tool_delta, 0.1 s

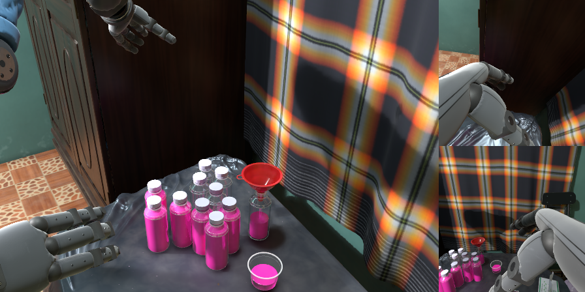R -188 352 350, 9 66 74, 91 -36 21, 96, tips 17 -13 122, 29 106 123, 6 107 125, -18 107 121. L -144 307 940, 62 67 39, 66 -19 -72, 96, tips 17 13 122, 29 -106 124, 6 -107 125, -18 -107 121. Camera 791, 0 53 85, 100 0 0

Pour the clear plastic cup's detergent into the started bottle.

R486491515500500500500 L484495515500500500500
